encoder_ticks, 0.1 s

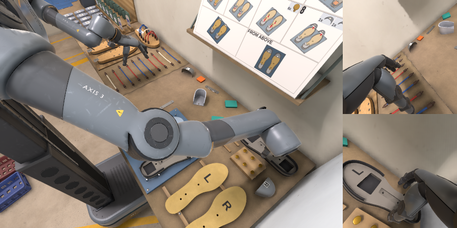R joints 31 44 -31 46 67 -33 -14, 643 -488 899, 0 0 -100, 100 5 0, 78, tips 17 -1 124, 28 94 125, 6 94 125, -13 40 67. L joints 0 63 -53 130 -3 -62 75, 409 191 984, -1 0 -100, -100 0 1, 96, tips 17 13 122, 29 -106 123, 6 -107 125, -18 -107 121. Torso joints 861. Base. Camera 199 -577 1529, 27 54 -79, 86 -51 -6
2396,2548,1700,2577,2812,1667,1884,78,17,-1,124,28,94,125,6,94,125,-13,40,67,2051,2765,1446,3530,2018,1346,2907,96,17,13,122,29,-106,123,6,-107,125,-18,-107,121,861,0,0,2048

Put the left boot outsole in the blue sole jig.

2391,2534,1693,2580,2788,1680,1907,77,17,0,123,28,94,125,6,94,125,-13,41,67,2051,2765,1446,3530,2018,1346,2907,96,17,13,122,29,-106,123,6,-107,125,-18,-107,121,861,0,0,2048
